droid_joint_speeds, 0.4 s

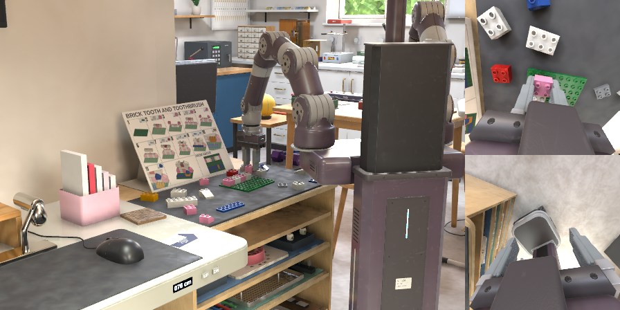R joints 10 -2 34 122 0 25 9, 313 -233 856, -1 0 -100, -33 -95 0, 94. L joints 16 32 29 89 0 30 -63, 453 299 776, 0 0 -100, -73 -68 0, 30. Torso joints 613. Base. Camera -1666 717 1319, 96 -16 -23, -16 -99 0

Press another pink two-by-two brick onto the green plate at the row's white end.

[0.00, 0.00, 0.00, 0.00, 0.00, 0.00, 0.00, 0.00, 0.01, 0.07, 0.03, -0.03, 0.00, -0.08, -0.01, 0.78, 0.000, 0.000, 0.000, 0.000]
